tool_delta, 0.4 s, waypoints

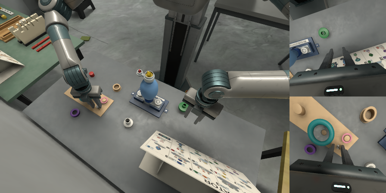R -286 683 356, 0 100 0, 100 0 -3, 28. L 198 592 241, 0 100 0, 78 0 -63, 39. Base. Camera 713, -2 86 52, 100 2 0

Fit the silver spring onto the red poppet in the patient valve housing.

R500501504501500500500 L500500500 B499499499
